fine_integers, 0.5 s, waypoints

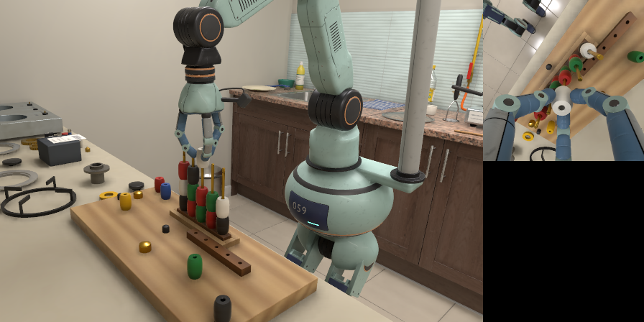R 448 1 213, -5 -1 -100, 99 14 -5, 22, tips 0 -20 146, 15 9 146, -16 10 146. Base. Camera 909 625 450, -64 -70 -31, -74 67 4
44844,74,21296,-20386,-23433,628,2183,0,-1979,14583,1540,918,14566,-1648,950,14572,0,0,0

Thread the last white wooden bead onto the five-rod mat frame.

44865,79,17554,-20398,-23441,610,721,0,-1035,14160,440,118,13966,-523,185,13972,-4,-2,0
